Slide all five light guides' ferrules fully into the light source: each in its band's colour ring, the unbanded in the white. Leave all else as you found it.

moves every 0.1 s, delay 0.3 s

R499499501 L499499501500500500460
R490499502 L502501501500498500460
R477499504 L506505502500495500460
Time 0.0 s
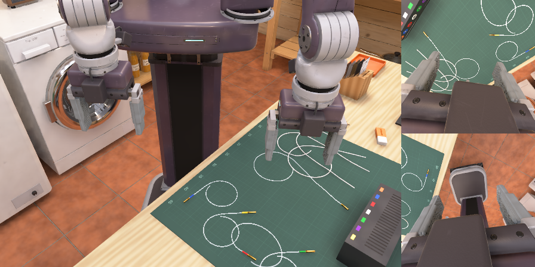C540 R458598373500600501401500512094e446490419 L544606361500600501401500512094e537491399

R467500505 L514512503500490500473
R464499505 L523519505500485500500
R474499504 L530526506500481500500
R489500503 L536530506500479500500
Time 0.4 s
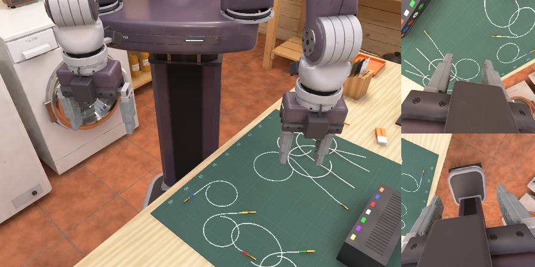C540 R452598374500600501401500512094e444489419 L546608361500600501400500507039e538492399

L540533507501478500500
R500499501 L541534507501478500500
L535534506501479499500
L526532505500480499500
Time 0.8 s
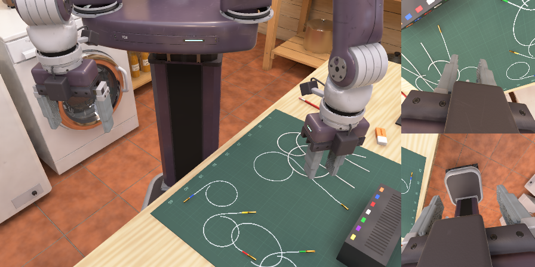C540 R443598375500600501401500512094e438488420 L560620363499600502402499478035e547500395

L515526504500483499500
L506518503500488499500
L501510502500494499500
hold
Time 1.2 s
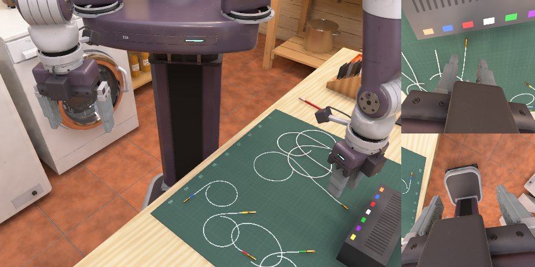C540 R443598375500600501401500512094e439488420 L573634365497600503414499450035e559513391

hold
L499499501
hold
hold
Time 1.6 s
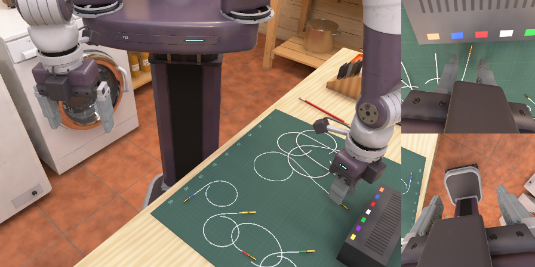C540 R443598375500600501401500512094e439488420 L574638365498600503418500443035e561518390

R498499502 L499498501
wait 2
R499499501
L499499501
L499500501500500500486
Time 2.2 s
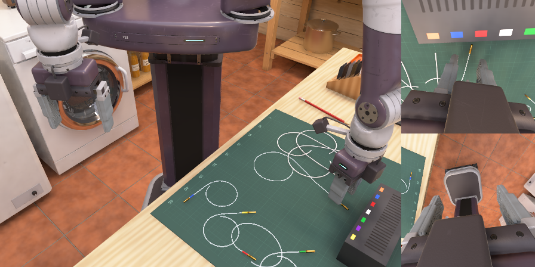C540 R443598376500600501401500512094e438488420 L574638365498600503418500443035e561518390

L498504501
L498508501500501500500
L498510502
L499509501499501500500
L499506501
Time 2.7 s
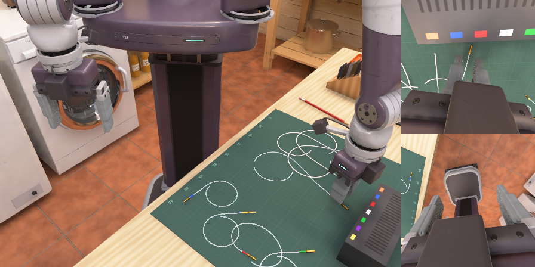C540 R443598376500600501401500512094e438488420 L574639365498600503418500443021e561518390

L500503501
hold
hold
L499499501500500500479
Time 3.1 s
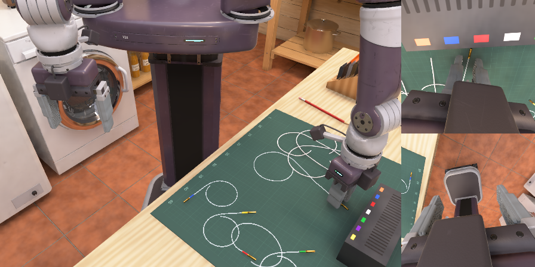C540 R443598375500600501401500512094e438488420 L574643365498600503417500444021e561522389

hold
hold
hold
hold
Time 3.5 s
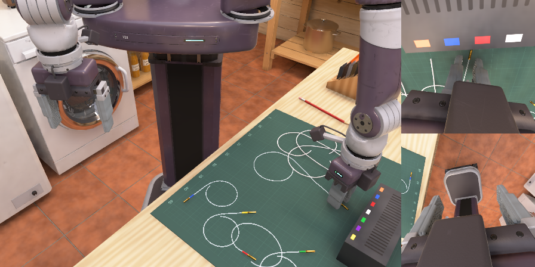C540 R443598376500600501401500512094e438488420 L574644365498600503417500444013e562522389

L498488498
L495471493
L493471483500491500500
L492487473501478500500
L494498475500478500500
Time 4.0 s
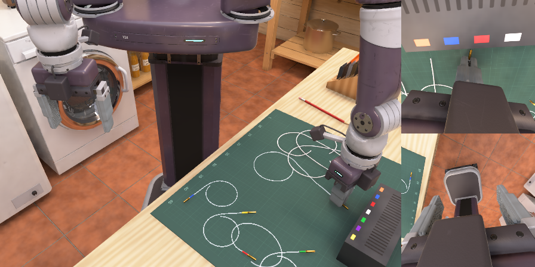C540 R443598375500600501401500512094e438488420 L574642365498600503417500444003e561521389

L498500488
L500499498
hold
L499499502500499500500
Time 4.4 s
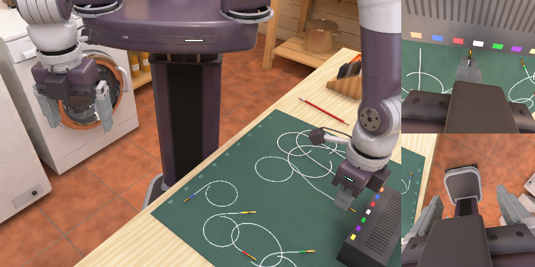C540 R443598376500600501401500512094e438488420 L571635355498600503432501427003e557518387

hold
L499499500500500500500
L501499498
L502498497
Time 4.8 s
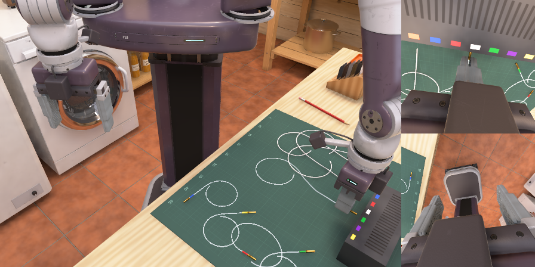C540 R443598376500600501401500512094e438488420 L571635355498600502434500425003e557518387

L503498498
L503499498
L502499499
hold
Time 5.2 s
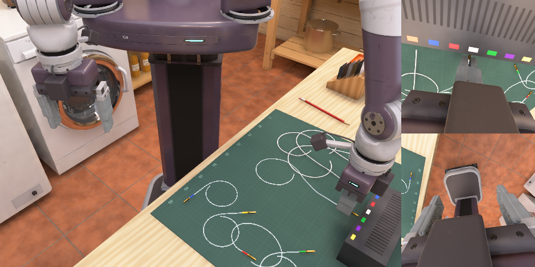C540 R443598375500600501401500512094e438488420 L572635354497600502434500425003e557519387

hold
hold
L502499498
L504499496
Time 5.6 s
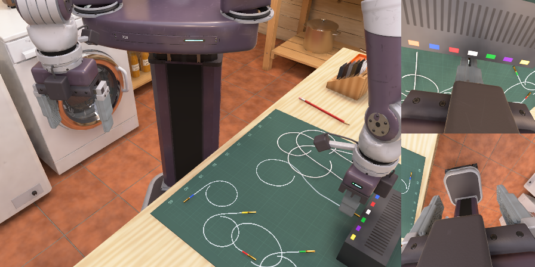C540 R443598376500600501401500512094e438488420 L573635353497600502434500425003e558520387

L505499495
L506499495
hold
hold
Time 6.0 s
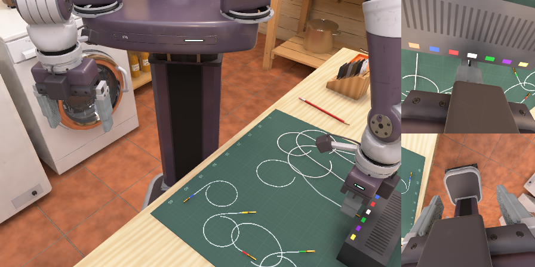C540 R443598376500600501401500512094e438488420 L573635352497600503434500425003e558520386

hold
L501498500
L499498501499500499511
hold
hold
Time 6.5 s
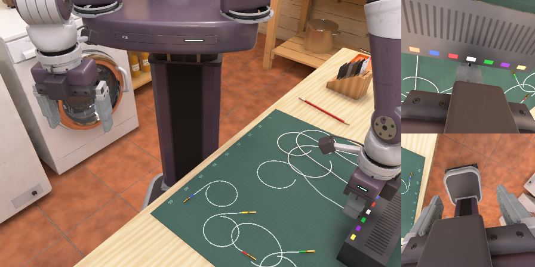C540 R443598376500600501401500512094e438488420 L574635352497600503434500425003e559521386

L499499502
L499498502
L498494502
L495490502500499500520
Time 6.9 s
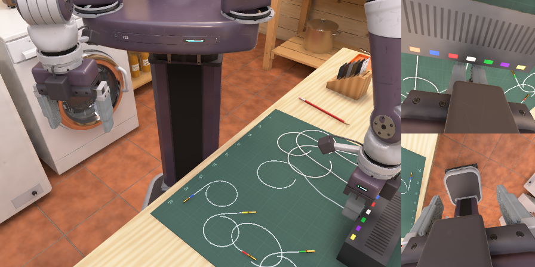C540 R443598375500600501401500512094e438488420 L574635351498600502434500425014e558520386

L486488497500496500500
L475488491500491501500
L467493483500483501500
L462499478500477502500
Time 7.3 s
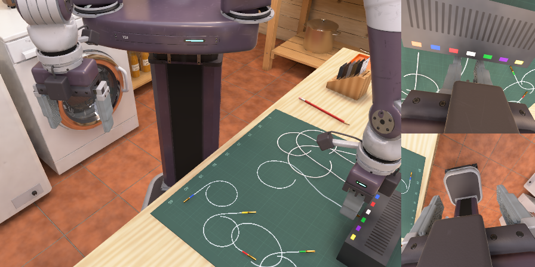C540 R443598376500600501401500512094e438488420 L573633352498600502435500424034e558518387

L460502475500473503500
L461503475500471503500
L467509480500471503500
L475514485500473502500
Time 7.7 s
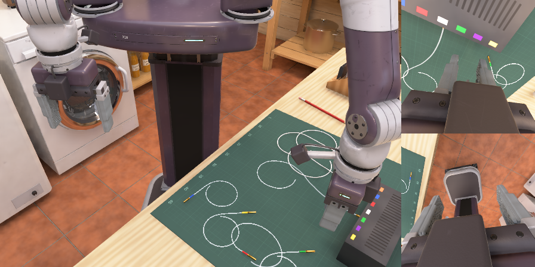C540 R443598376500600501401500512094e438488420 L561631345496600502453500412034e550517384

L486514492500480502500
L495511498500488502500
L500506501500494501500
hold
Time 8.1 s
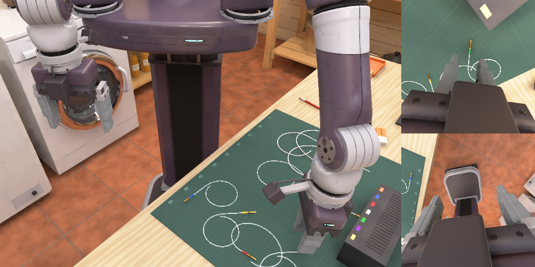C540 R443598375500600501401500512094e438488420 L546635335493600500497500400034e542524379

hold
hold
L499499501
L499500501500500500487
L500504501500500498500
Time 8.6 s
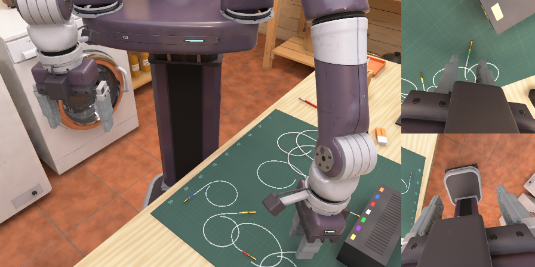C540 R443598376500600501401500512094e438488420 L546638335492600500505501400034e542527378

L500509501499501496500
L499510501499501496500
L499509501
L500506501500500499500
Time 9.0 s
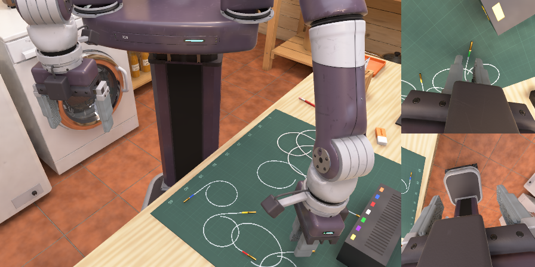C540 R443598376500600501401500512094e438488420 L546639335493600500505500400021e542527378

L500503501
L500501501
hold
hold
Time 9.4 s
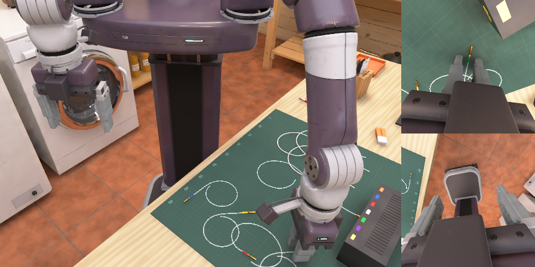C540 R443598375500600501401500512094e438488420 L546643335496600500504500400021e540530377

L499499501500500500479
hold
hold
L500499501
L500498501
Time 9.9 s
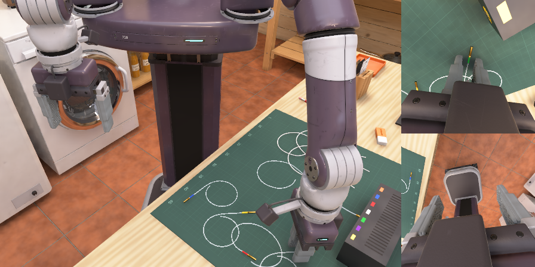C540 R443598376500600501401500512094e438488420 L546644335496600500504500400013e540531377

L500495501
L500490502500501500500
L502482505500504499500
L506477508500509499500
L515480516500517500500
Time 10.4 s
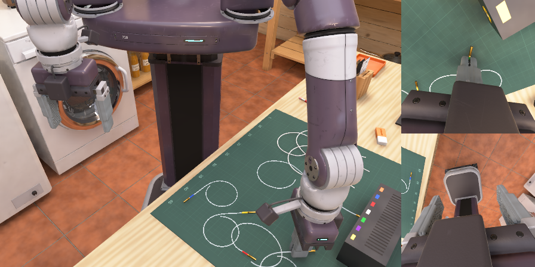C540 R443598375500600501401500512094e438488420 L546643335496600500504500400002e540530377

L524487524501523500500
L528493528501527500500
L528496528500528499500
L527499524500528499500
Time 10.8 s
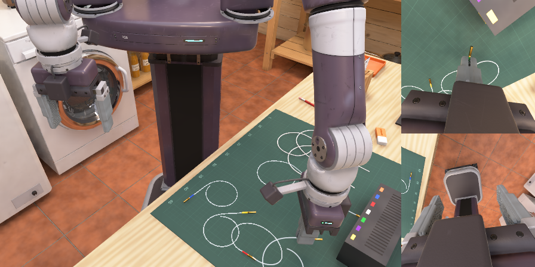C540 R443598375500600501401500512094e438488420 L548636337497600500494500400002e542522380

L524501518501526499500
L516503509501520499500
L509504500501513500500
L503503498500506500500
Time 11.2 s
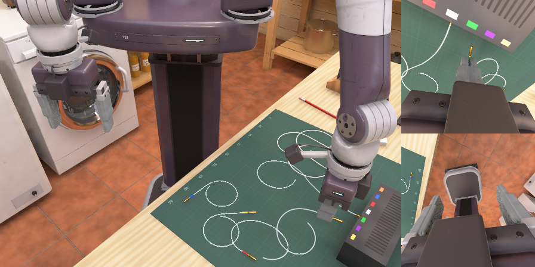C540 R443598376500600501401500512094e438488420 L561634349497600501451499413002e550517385

hold
hold
hold
hold
